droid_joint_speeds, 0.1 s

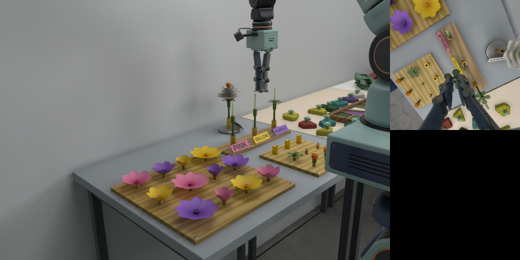R joints 17 33 -3 90 1 57 -97, 535 -177 206, -1 -1 -100, 97 -23 0, 13. Torso joints 384. Base. Camera -254 817 475, 71 -62 -32, -67 -75 -4

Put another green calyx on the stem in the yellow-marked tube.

[0.01, 0.22, 0.01, -0.39, 0.00, 0.16, 0.01, 0.94, 0.000, 0.000, 0.000, 0.00]
